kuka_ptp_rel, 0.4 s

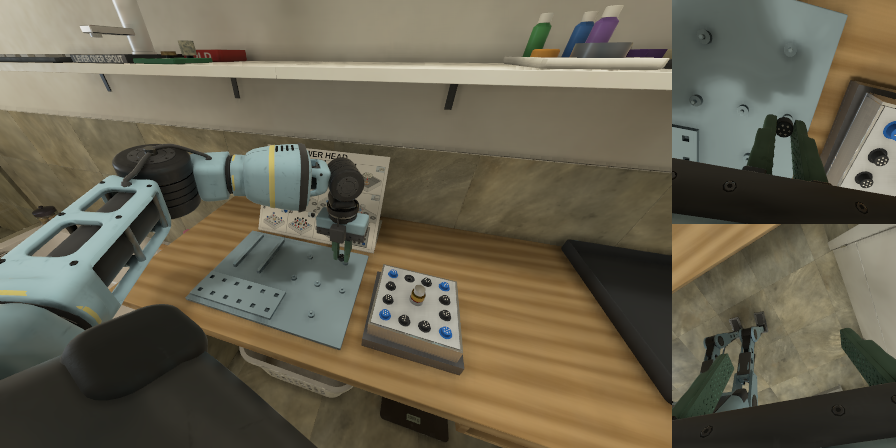R joints 29 115 17 123 -55 96 -143, 315 -387 315, 0 0 -100, 0 -100 0, 110. L joints 119 44 -103 92 95 -83 61, 538 264 108, 0 1 -100, 24 -97 -1, 16. Torso joints 449. Base. Head 32 36. Camera 163 46 519, 69 43 -59, 53 -85 0

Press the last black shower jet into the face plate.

R: PTP_REL {A1 -0.15, A2 -0.04, A3 -0.09, A4 0.06, A5 -0.11, A6 -0.11, A7 0.00}
L: PTP_REL {A1 -0.83, A2 -13.51, A3 2.38, A4 -9.49, A5 1.76, A6 -1.98, A7 3.38}
L: GRIP(0.0)
